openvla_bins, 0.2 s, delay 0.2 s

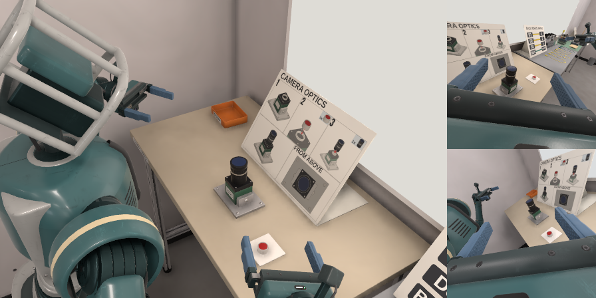R 97 173 709, -12 -53 84, 97 13 22, 110. L -180 -118 1111, 91 30 -30, -42 58 -70, 110. Base. Camera 854, -2 -80 -60

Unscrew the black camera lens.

128 128 128 128 128 128 255 128 128 128 128 128 128 255 126 127 128
